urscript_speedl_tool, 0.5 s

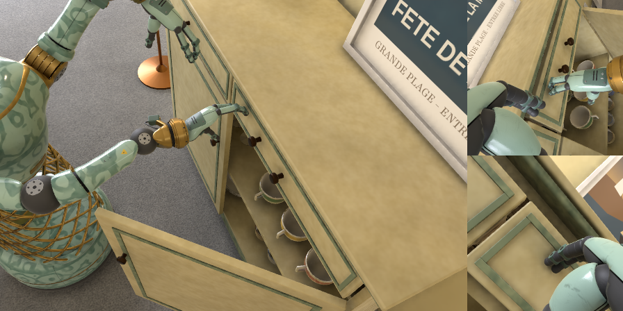R 37 665 556, 70 65 30, 59 -76 26, 81, tips 13 -9 104, 17 87 105, 3 88 105. L -94 523 628, 0 100 0, -94 0 35, 81, tips 13 10 103, 18 -89 104, 3 -89 105. Camera 1401, 6 82 57, 100 -7 0

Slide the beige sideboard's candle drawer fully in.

speedl(in_tool([0.000, -0.007, -0.003, 0.00, 0.01, 0.01]), a=5) # right
rq_move(0) # right
set_thumb([0.000, 0.000, 0.000]) # right
set_index([0.003, -0.013, 0.005]) # right
set_middle([-0.001, 0.003, -0.001]) # right
speedl(in_tool([-0.001, -0.001, 0.001, 0.00, 0.00, 0.00]), a=5) # left
rq_move(0) # left
set_thumb([0.000, 0.000, 0.000]) # left
set_index([0.000, 0.000, 0.000]) # left
set_middle([0.000, 0.000, 0.000]) # left
